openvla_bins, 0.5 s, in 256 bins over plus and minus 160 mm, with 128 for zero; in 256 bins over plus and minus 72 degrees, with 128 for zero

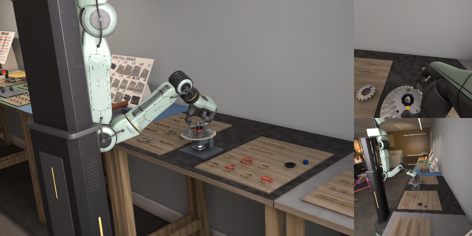R 91 15 1849, -12 76 64, 92 -15 36, 38, tips 21 17 142, 20 95 143, 8 54 75, -13 51 67. Base. Camera 691, -8 -95 -29

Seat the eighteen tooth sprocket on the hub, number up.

128 131 129 130 128 127 52 128 128 128 128 128 128 128 128 128 128 128 128 128 128 128
